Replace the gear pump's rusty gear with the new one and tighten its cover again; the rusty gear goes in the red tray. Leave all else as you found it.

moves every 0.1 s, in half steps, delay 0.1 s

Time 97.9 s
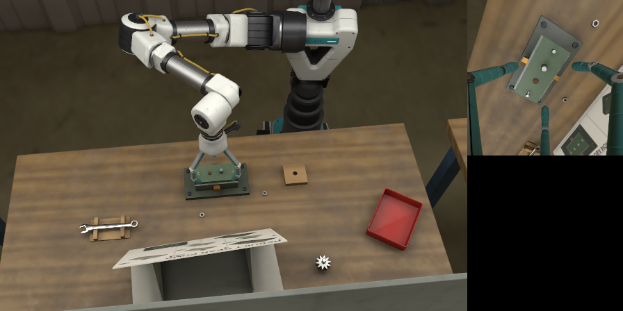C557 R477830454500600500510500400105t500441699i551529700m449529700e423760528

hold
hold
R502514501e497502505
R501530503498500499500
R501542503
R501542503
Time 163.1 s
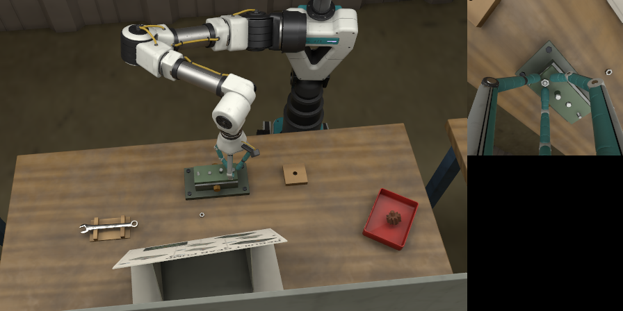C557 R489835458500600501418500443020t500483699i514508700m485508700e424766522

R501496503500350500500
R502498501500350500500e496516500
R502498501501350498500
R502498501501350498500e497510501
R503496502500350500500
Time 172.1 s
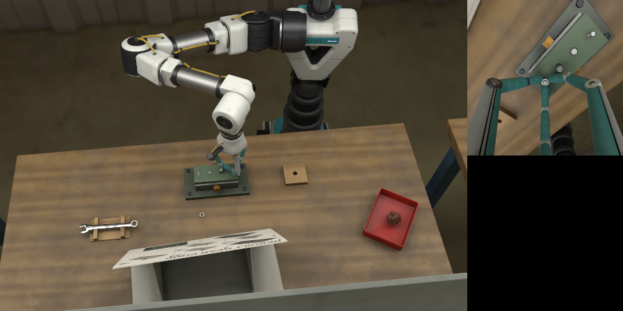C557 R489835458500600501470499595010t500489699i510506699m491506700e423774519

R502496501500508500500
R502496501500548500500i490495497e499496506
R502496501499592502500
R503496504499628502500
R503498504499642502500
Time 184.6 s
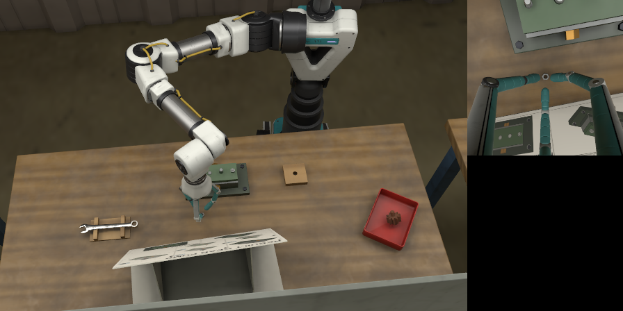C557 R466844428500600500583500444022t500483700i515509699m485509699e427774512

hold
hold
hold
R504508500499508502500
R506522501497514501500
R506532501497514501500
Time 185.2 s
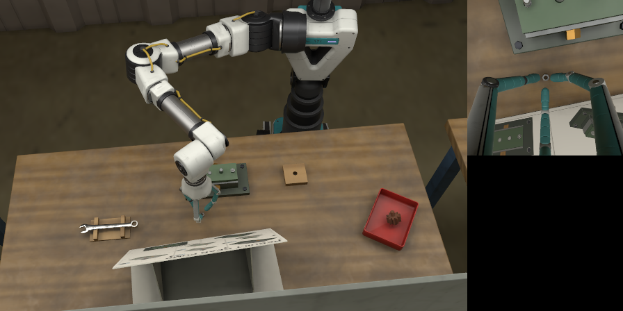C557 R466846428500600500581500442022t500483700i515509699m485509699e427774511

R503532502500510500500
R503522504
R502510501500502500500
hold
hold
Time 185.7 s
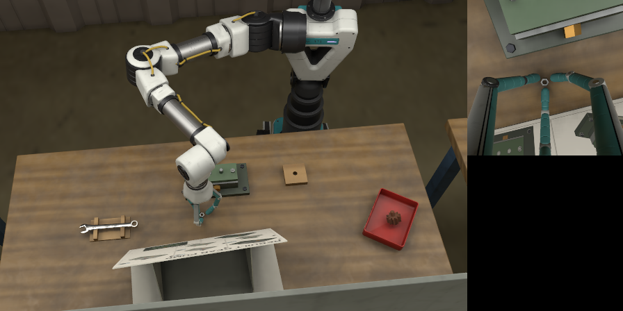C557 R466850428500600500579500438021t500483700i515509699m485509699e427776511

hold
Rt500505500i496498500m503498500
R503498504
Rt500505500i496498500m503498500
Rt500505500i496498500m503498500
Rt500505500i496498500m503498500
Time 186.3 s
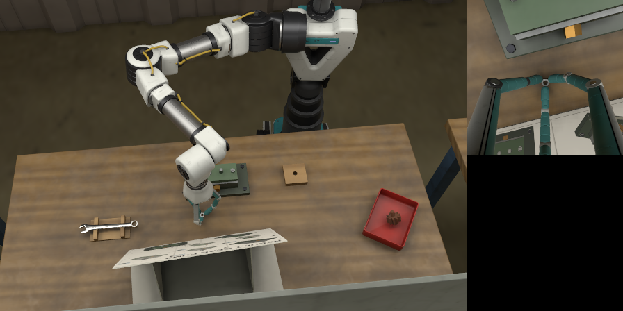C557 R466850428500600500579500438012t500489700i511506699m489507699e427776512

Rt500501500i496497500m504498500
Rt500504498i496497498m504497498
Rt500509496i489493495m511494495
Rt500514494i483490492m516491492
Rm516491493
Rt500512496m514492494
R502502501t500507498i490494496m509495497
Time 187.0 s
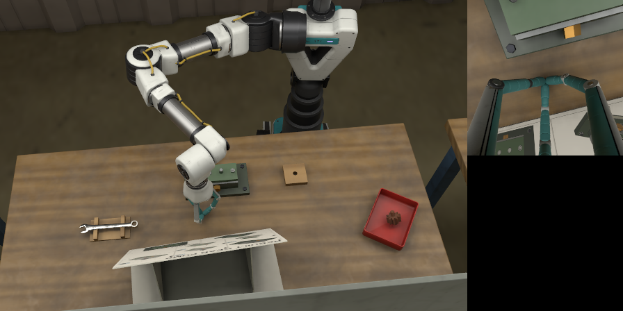C557 R466850428500600500579500438000t500494697i506503698m494504697e427776512

Rt500508497i488493495m511494496
Rt500509496i487493494m512493495
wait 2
R502478501
R501452503500496500500
R501422507500478500500e502472505
R503402515500456500500
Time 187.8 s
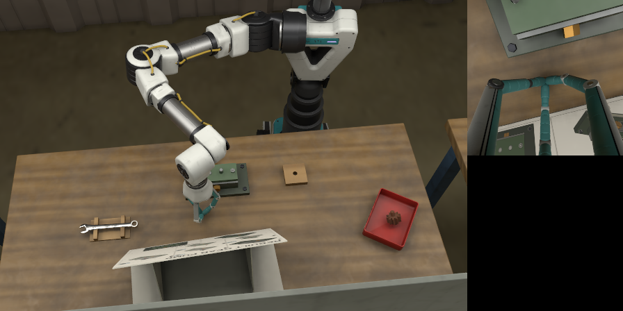C557 R466846428500600500580500439001t500494697i506503698m494504697e427774512

R502398526500422500500
R501406535500394500500
R498430545500374500500e486494529
R497454551500366500500e482498536
R497476555499364502500
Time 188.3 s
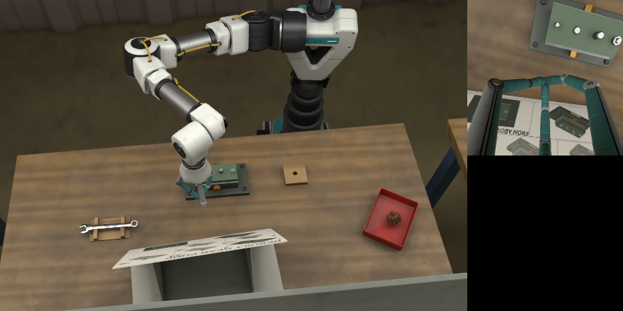C557 R466828434501600500600499499001t500494697i506503698m494504697e425770517

R497488555501364503500
R498494556502364501500
R498498556502364501500
R498498556502362501500e481516542
R497498558500364500500
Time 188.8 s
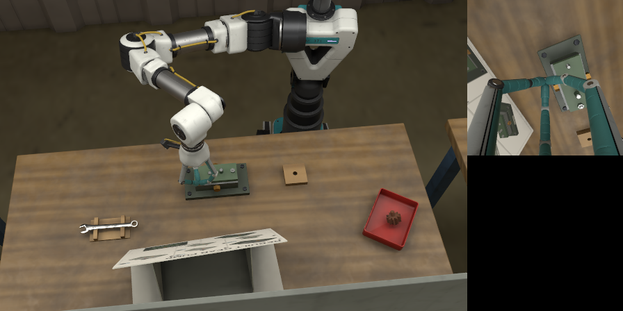C557 R464827445500600500557500582001t500494697i506503698m494504697e421774525

R497496555500366500500
R496500553501374498500
R498512540503404499500
R500526525502440501500
R502524513500470500500
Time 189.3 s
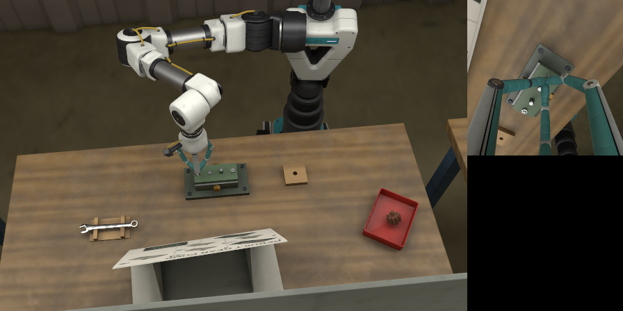C557 R463828455500600500475500597001t500494697i506503698m494504697e418777532

hold
hold
R503498502500500500500
R503498502
hold
R501500503
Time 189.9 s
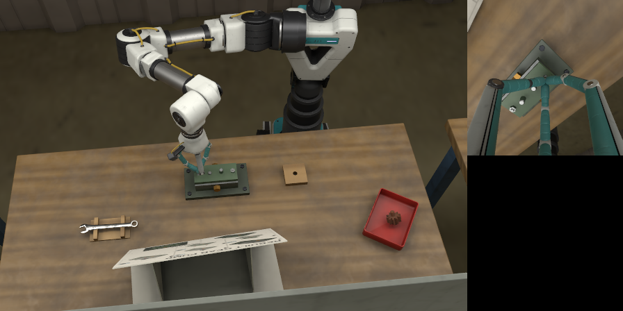C557 R463831456500600500467500594001t500494697i506503698m494504697e417778533

R501502503
R501506503
R502506501
R502506501
R503506502
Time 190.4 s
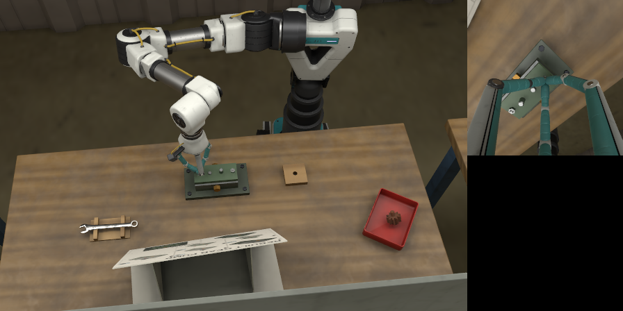C557 R463832456500600500467500595001t500494697i506503698m494504697e417779533

R503506504
hold
hold
R503496502
hold
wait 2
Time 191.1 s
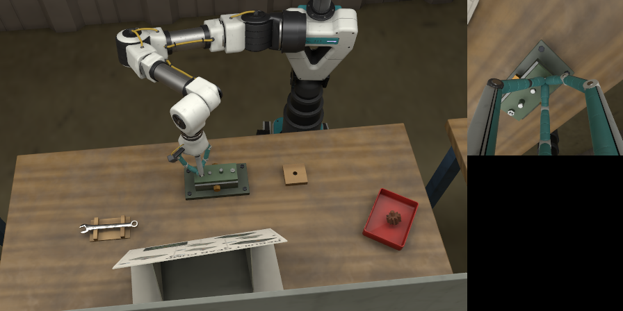C557 R463833456500600500467500595001t500493697i506503698m494503697e417779533

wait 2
R503496504499546502500
R503496504499594502500t500509497i488493495m511494496
R503498504500628500500i489494495m510494496
R503498502500642500500e499498502
R503498502500644500500t500508497m509495496
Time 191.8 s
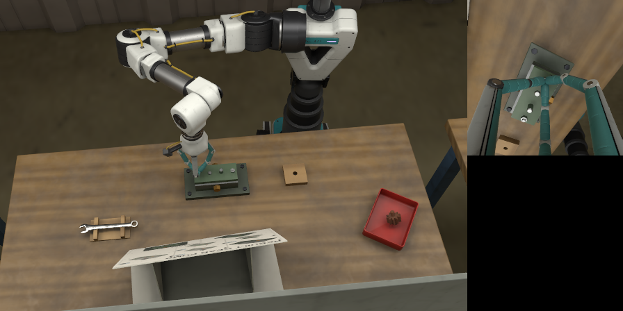C557 R463833456500600500517500599001t500493697i506503698m494503697e417779533

R503498502500646500500i490495496
R501498503500646500500
R501498503500648500500
R501498503500648500500
R501498503500646500500
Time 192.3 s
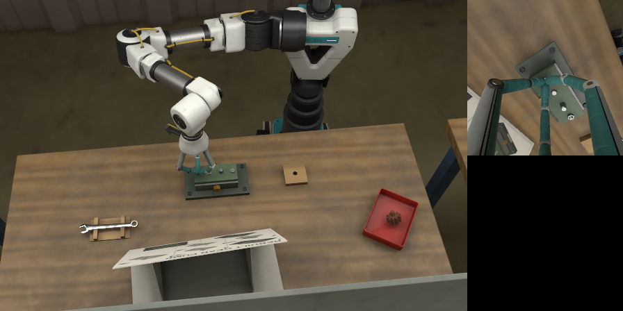C557 R463833456500600500594500535001t500494697i506503698m494503697e417779533

R501498503500646500500
R503498504500646500500
R503498504500646500500
R503498504500646500500
R503498504500646500500
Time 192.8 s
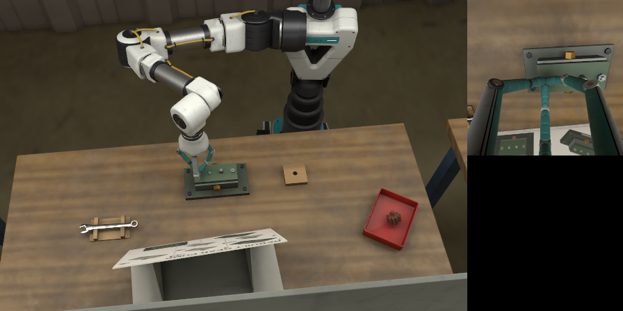C557 R463833456500600500577500437001t500494697i506504698m493504697e417780533

R503498504500648500500
R503498504500648500500
R503498504500648500500
R503498504500646500500
R503498504500646500500
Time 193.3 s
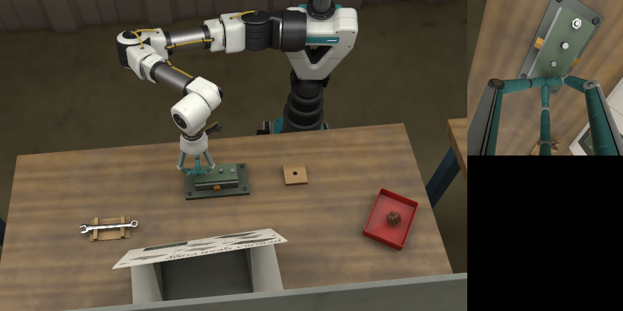C557 R463833456500600499483499401001t500495697i506504698m494505697e417780533

R503498504500646500500
R503498504500646500500
R503498504500646500500
R503498504500646500500
R503498504500646500500
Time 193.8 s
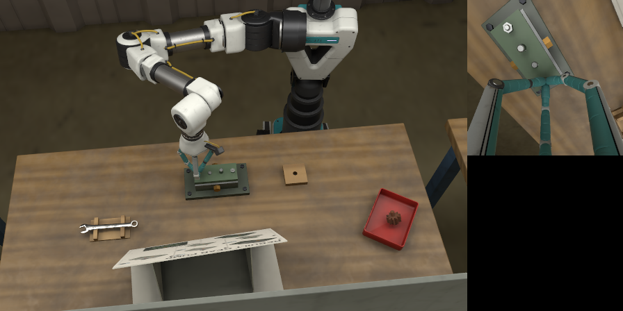C557 R463833455500600500406499465001t500495697i506504698m494504697e417781532

R503498504500642500500t500506499m508494497
R503498504500612500500t500502499i494496497m504497498
R503498504500576500500t500495501i502501500m497501501
R503498504500540500500t500490502i508504501m492504502
R503498502t500489503i509505502m491505503
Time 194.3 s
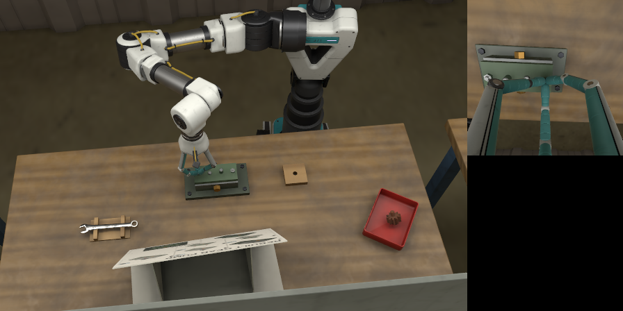C557 R463833456500600500410500544003t500493697i507504698m493504698e417781532

Rt500491502m494504502
Rt500497500i502502501m498501500
Rt500500499
Rt500501500
R503498502500474500500
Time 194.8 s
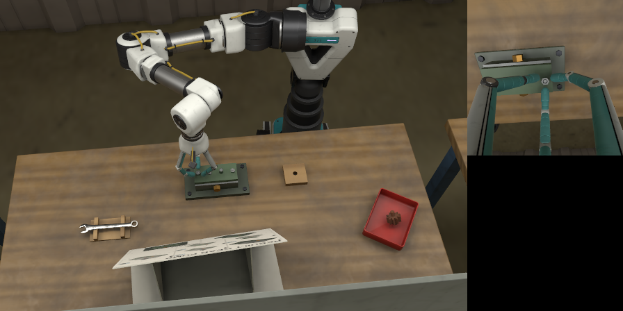C557 R463833456500600500412500548021t500483699i515509700m486508699e417781532

R503498502500430500500
R503498504500388500500
R501498503500364500500
R501498503500354500500
R502498501500352500500e498504503
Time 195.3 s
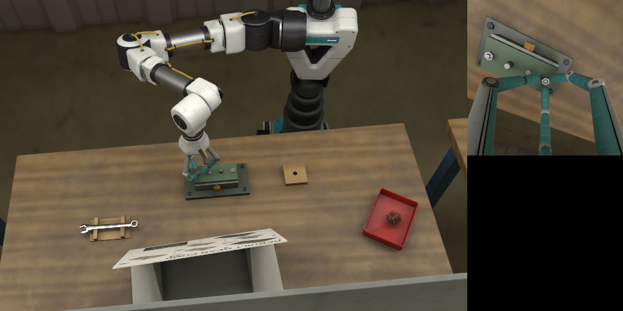C557 R463833456500600500403500478021t500483700i515509700m486508699e417783532

R503498502500350500500
R503498502500350500500
R503498502500350500500e498502503
R502498501500350500500
R502498501500350500500
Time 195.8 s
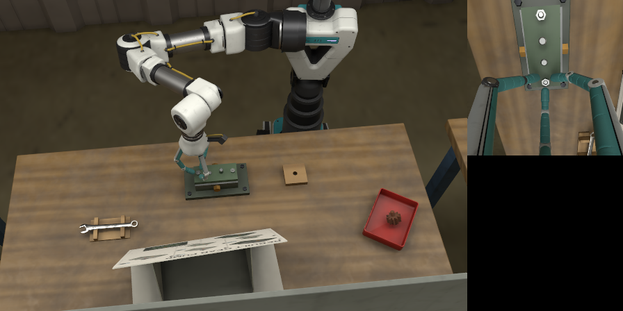C557 R463834456500600500463500407021t500483700i515509700m486508699e417783532

R502498501500350500500
R503500504500350500500e501500503
R503500504500350500500
R503498504500350500500
R502500501499350502500
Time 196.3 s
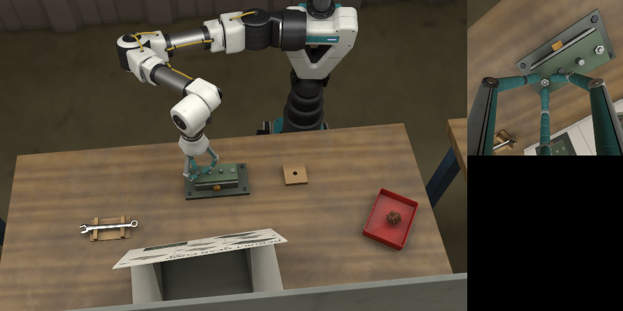C557 R463834456500600500571500430021t500483700i515509700m486508699e417783532

R503500499499350502500
R502498501500350500500
R503498504500350500500e499500502
R503498502500350500500
R503498502500350500500
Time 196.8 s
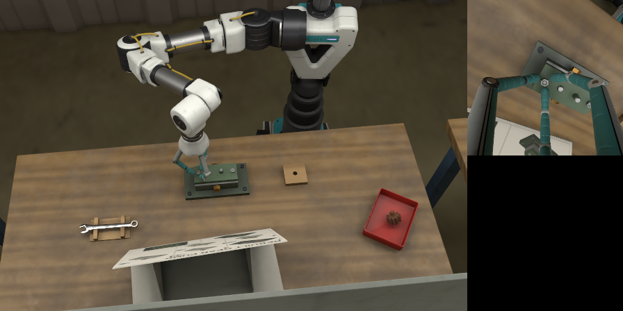C557 R463834456500600500596500529021t500483700i515509700m486508699e417784532

R502496501499350502500
R501496503499350502500
R501498503500350500500
R503500502500370500500t500506500i495497500m504498500e498502503
R503498502500406500500
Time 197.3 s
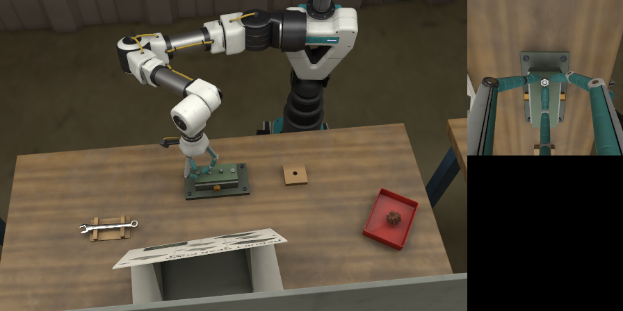C557 R463834456500600500531500595021t500483700i515509700m486508699e417785531

R503498502500444500500t500506500i495497500m504498500
R503496502500472500500t500501499i495497499m504497500
Ri499499499m504497500
Rm504497500
Rt500506499i494496498m504498498
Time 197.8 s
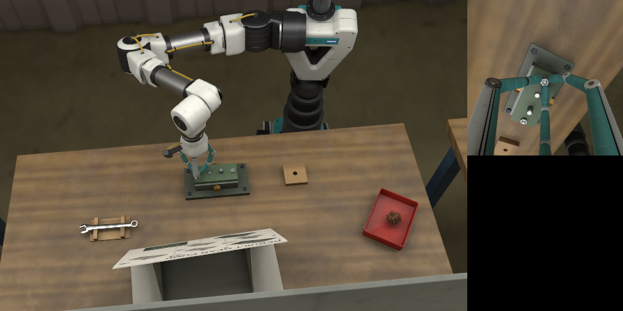C557 R463834456500600500497500600011t500487699i511506700m491505700e417785531

Rt500510498i488493496m508496496
R501498503500508500500m508495496
R501498503500548500500t500508497m509495496
R501498503500594500500
R501498503499628502500
R503496504499642502500e500494504
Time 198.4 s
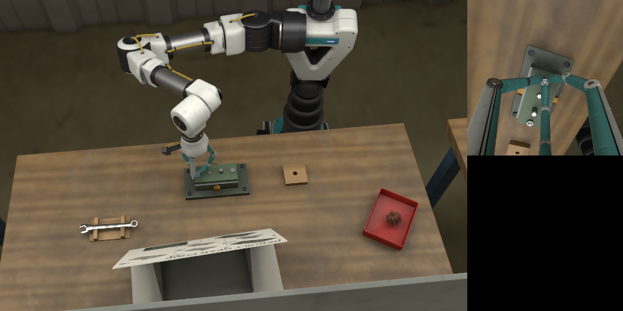C557 R463835456500600500528500596009t500489699i509506700m491505699e417785531

R503496504500648500500t500509497i488493495m510494496
R503496502500650500500t500510497i487492495m512493495
R503498504500650500500t500511496i486491494m513492494
R503496502500650500500m514492494
R503496504500650500500
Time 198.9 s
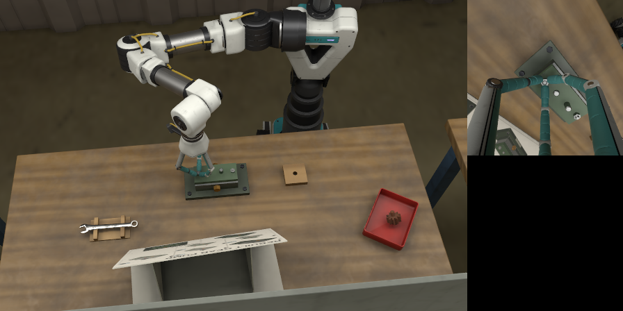C557 R463835456500600500594500533008t500489699i509506700m491505699e417784532

R503496504500650500500e498498503
R503496504500650500500
R503496504500650500500
R503496504500650500500e500492504
R503496504500650500500
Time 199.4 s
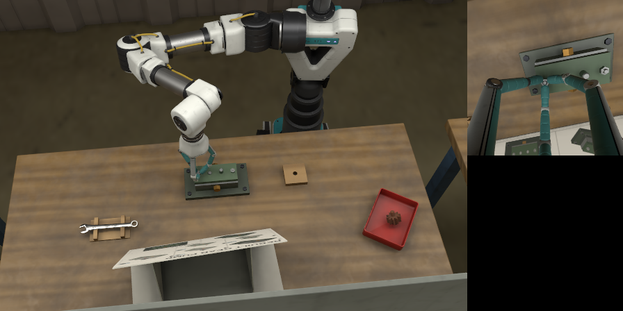C557 R463835455500600500567500426008t500489699i509506700m491505699e417784532

R503496504500650500500
R503496504500650500500
R503496502500650500500
R503496502500650500500
R503496502500650500500e498498503
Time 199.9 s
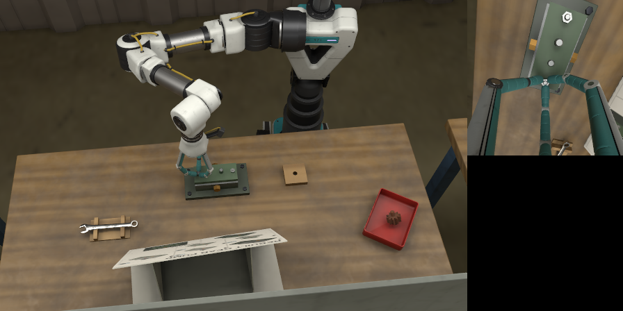C557 R463835456500600500467500406008t500490699i509506700m491506699e417783532

R503496502499650502500
R503496502499650502500
R503496502500650500500
R503496504500650500500e499494506
R503496504500644500500t500507498i489493496m511494496
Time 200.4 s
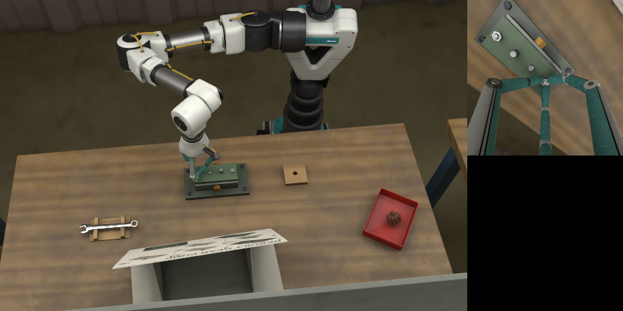C557 R463835456500600500401500484008t500490699i509506700m491506699e417783532

R503496504499614502500t500502500i496498499m504498499
R503496502499576502500t500499500i500501500m499500500
R503496502500540500500i500501500m498501500
Rt500499499i501501499m498501499
Rt500498500i501501500m498501500
